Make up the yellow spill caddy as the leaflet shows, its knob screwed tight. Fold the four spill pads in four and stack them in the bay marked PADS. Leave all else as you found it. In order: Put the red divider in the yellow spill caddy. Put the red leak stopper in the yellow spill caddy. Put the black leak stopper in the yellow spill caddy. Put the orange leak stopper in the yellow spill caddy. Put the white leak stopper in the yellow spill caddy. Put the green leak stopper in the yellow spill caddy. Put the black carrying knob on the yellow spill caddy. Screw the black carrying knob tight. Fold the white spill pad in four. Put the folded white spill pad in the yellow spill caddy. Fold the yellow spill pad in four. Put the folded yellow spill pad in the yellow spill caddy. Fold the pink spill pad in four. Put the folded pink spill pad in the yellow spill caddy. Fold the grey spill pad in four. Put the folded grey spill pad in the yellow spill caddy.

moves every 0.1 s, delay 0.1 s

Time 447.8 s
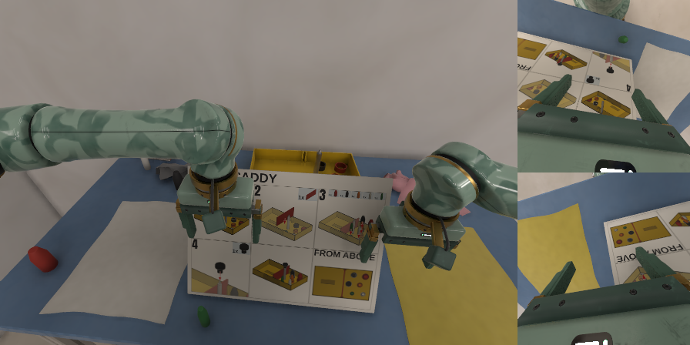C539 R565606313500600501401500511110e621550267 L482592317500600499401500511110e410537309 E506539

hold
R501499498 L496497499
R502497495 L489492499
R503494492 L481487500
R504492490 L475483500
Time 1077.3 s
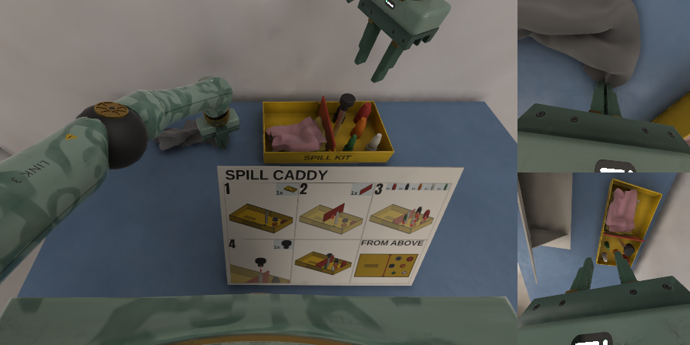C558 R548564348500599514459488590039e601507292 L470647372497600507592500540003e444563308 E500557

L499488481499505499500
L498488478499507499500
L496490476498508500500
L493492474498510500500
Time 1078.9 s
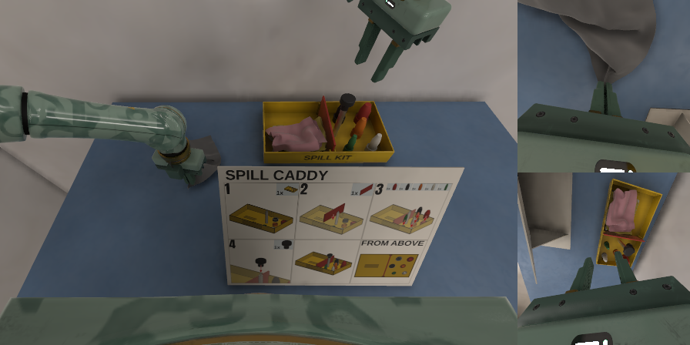C558 R548564348500599514459488590039e601506292 L450640334500600502598501480003e397547301 E500557

L482500484499509500500
L486500487499507500500e488495492
L490499490499505500500
L495499495
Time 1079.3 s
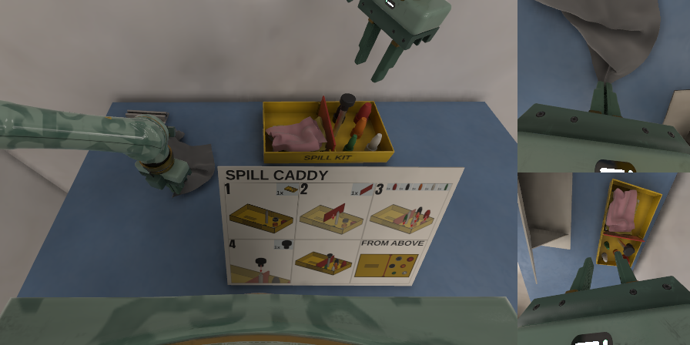C558 R548564348500599514459488590039e601506292 L443640327500600501595500467003e390546297 E500557

hold
hold
hold
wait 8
B498503499
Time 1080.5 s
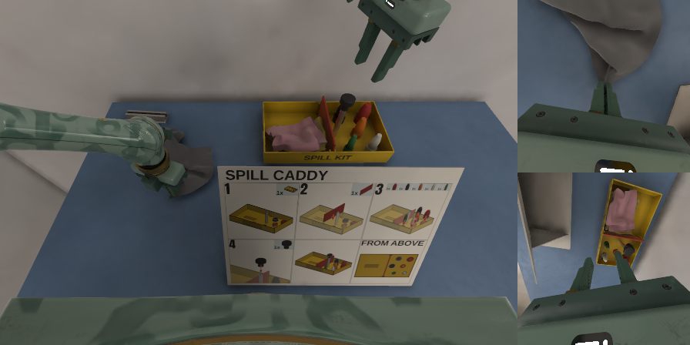C558 R548564348500599514459488590039e601506292 L441640326500600500594500466003e389545296 E500557

B496508497
B494514496
B491519494
L498500499500501500500 B488523492
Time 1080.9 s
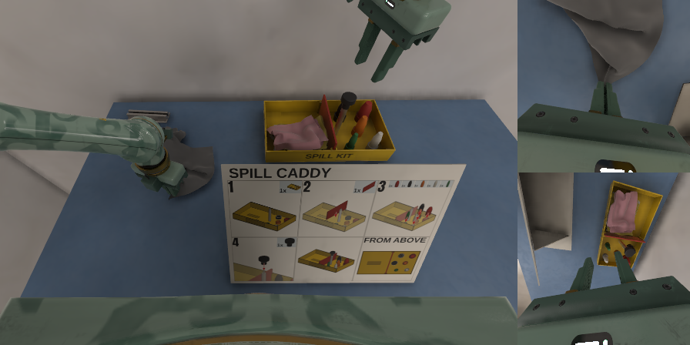C558 R548564348500599514459488590039e600506291 L441640326500600500594500466003e387545295 E500557

B487528491
B485533490
B483536489
B481539488
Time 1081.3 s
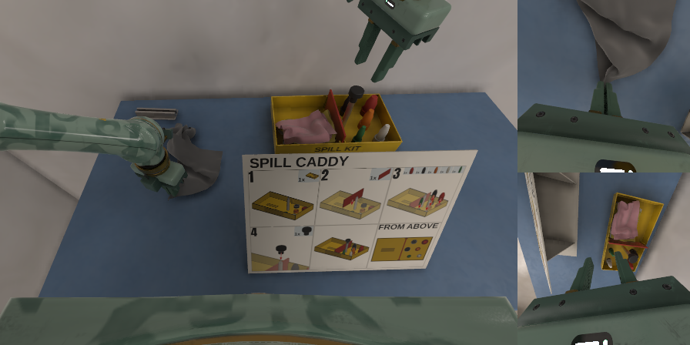C558 R548564348500599514459488590039e601506292 L441640326499600500594501465003e388545296 E500557

B480542487
B479544486
B479545486
B478545485
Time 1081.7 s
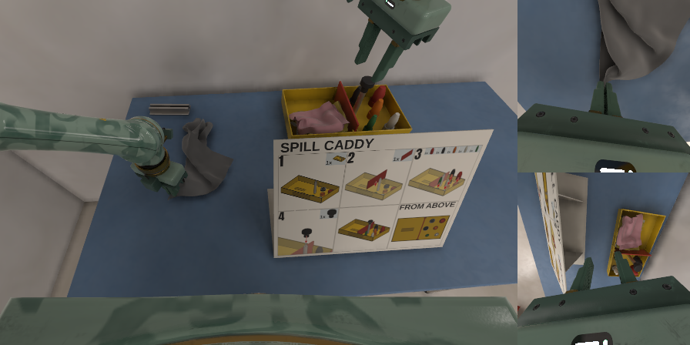C558 R548564348500599514459488590039e601506292 L441640326499600500594501465003e388545296 E500557

B478545485
L501499499 B479545486
B480543487
B480541487
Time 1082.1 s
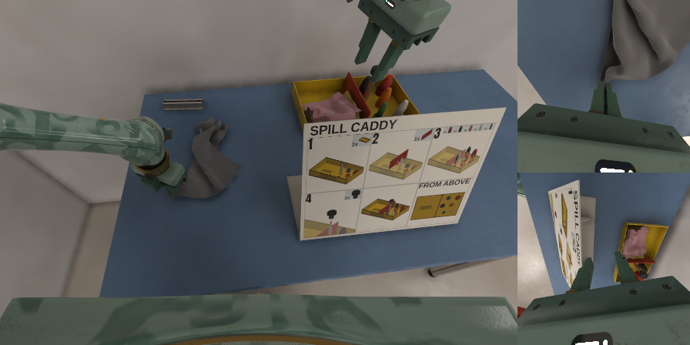C558 R548564348500599514459488590039e601506292 L441640326500600500594500465003e389545296 E500557

B482538488
B484535489
B485531490
B487526492
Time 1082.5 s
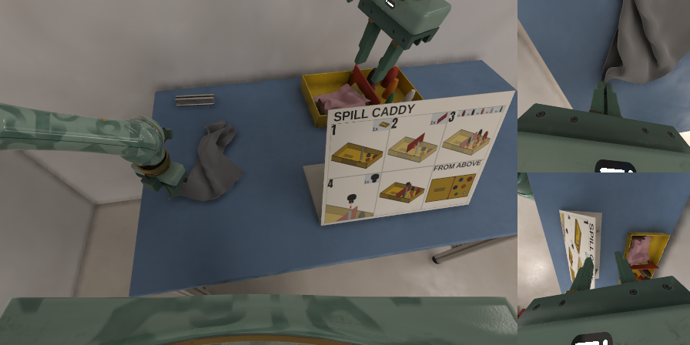C558 R548563348500599514459488590039e601506292 L441640326500600500594500465003e389545296 E500557

B489522493
B492517494
B494512496
B497506499
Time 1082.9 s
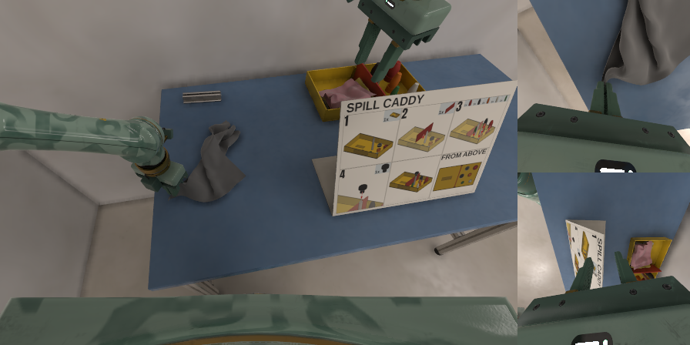C558 R548563348501599514459488590039e602506292 L441640326500600500594500465003e389545296 E500557

hold
hold
hold
hold
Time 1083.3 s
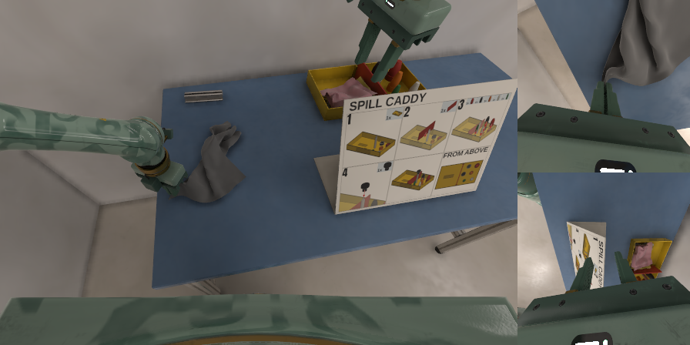C558 R548564348500599514459488590039e601506292 L441640326500600500594500465003e388545296 E500557

hold
hold
hold
R492500498500501501497
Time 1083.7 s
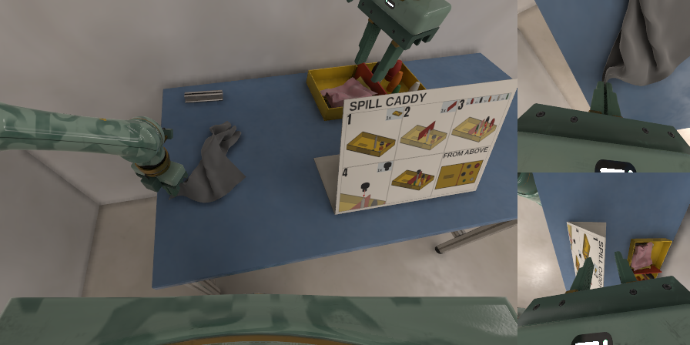C558 R548564348500599514459488590039e601506292 L441640326500600500594500465003e389545296 E500557

R483499497499502501497
R474499496499503501500
R467500496499504502500
R461500495499504503500
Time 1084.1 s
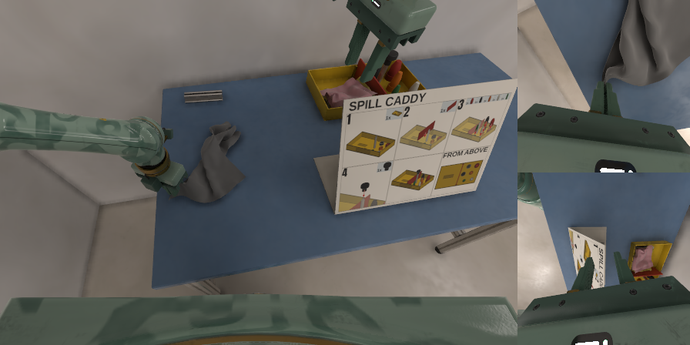C558 R541564347499599513462488592036e597506294 L441640326499600500594501465003e389545296 E500557

R458500494499504503500
R457499494499505503500
R457500494499505503500
R458502494499505504500
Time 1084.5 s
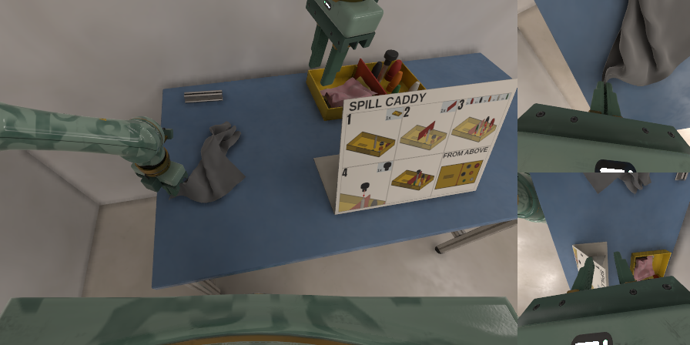C558 R523564345496599511469488594036e586506300 L441640326499600500594501465003e389545296 E500557

R461506495498505503500
R469516496498505502500
R476527498498506501500
R481535499498506501500
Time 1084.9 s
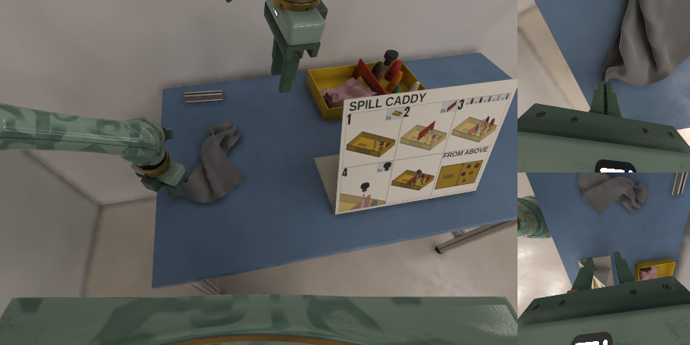C558 R506567343493599509476490597036e575509305 L441640326500600500594500465003e389545296 E500557

R482538500498506500500
R483539500498506500500
R483540500498506500500
R484539500498506500500
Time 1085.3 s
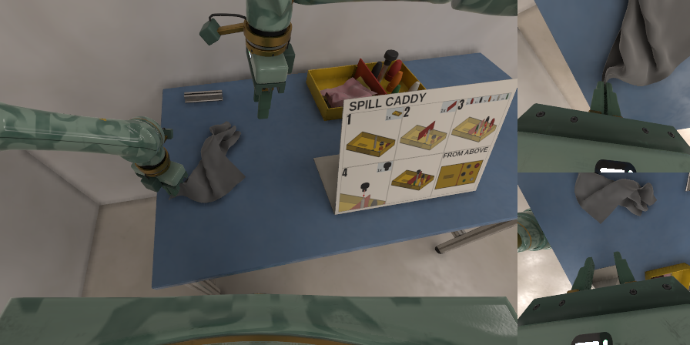C558 R498584343494600505486494599036e566519310 L441640326499600500594501465003e389545296 E500557

R484539500498506500500
R483539500498506500500
R483539499499506500500
R486540499499505500500
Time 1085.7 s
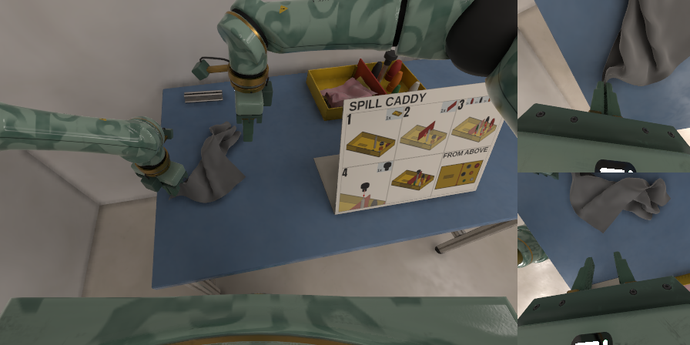C558 R490601343495600502495498600036e557530312 L441640326499600500594501465003e389545296 E500557

R489541499499505500500
R490541499500504500500
R492541498500502499500
R493539498500502499500
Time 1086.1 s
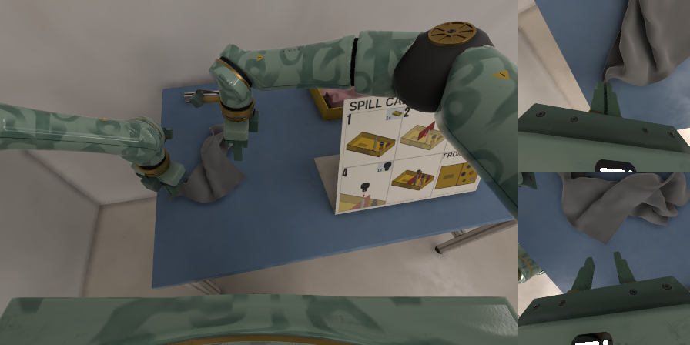C558 R485619343495600500502500600036e549542311 L441640326500600500594500465003e389545296 E500557

R494534499
R496527499501501500500
R497520499501501500500
R499510500
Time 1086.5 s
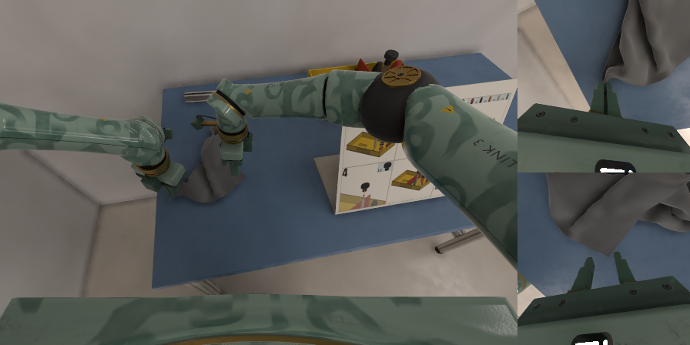C558 R482634343497600500505500600036e542552309 L441640326500600500594500465003e389545296 E500557

hold
hold
R500500499
hold
R500503500
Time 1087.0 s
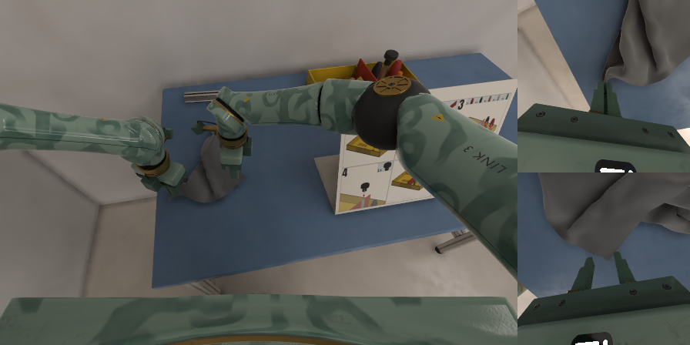C558 R482637343497600501505500600036e541554308 L441640326500600500594500465003e389545296 E500557

R500506500
R500510500
R501513500500500499500
R501514500
